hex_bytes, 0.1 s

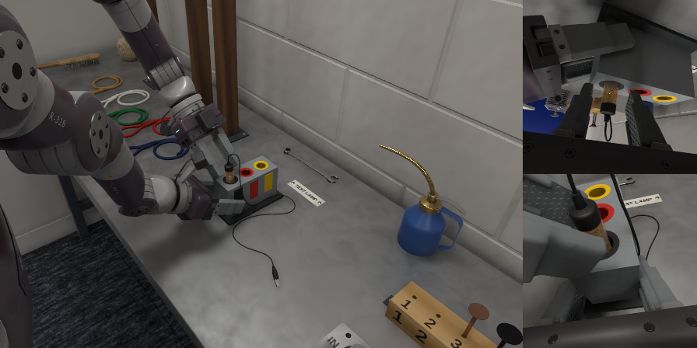R -61 584 658, 67 51 54, 63 0 -78, 58. L -67 512 671, 53 72 -45, 65 0 76, 40. Camera 620, 1 62 79, 100 -1 0

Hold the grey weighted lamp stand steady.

8008008008008008007CD83980174780080080091E
